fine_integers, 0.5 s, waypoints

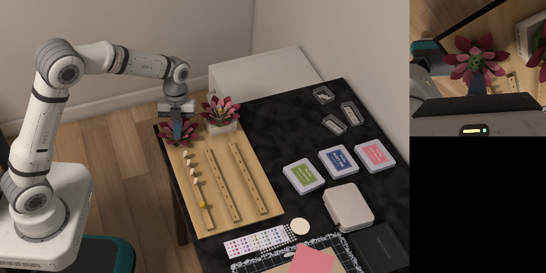R 443 278 53, 1 -26 -97, 100 5 0, 0. Base. Camera 642 -741 1258, -7 64 -76, 100 9 -2
44276,27800,5265,20296,21283,-2690,0,0,0,0

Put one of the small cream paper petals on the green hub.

44909,26169,7234,18428,23206,-2506,2500,-18,5,-1
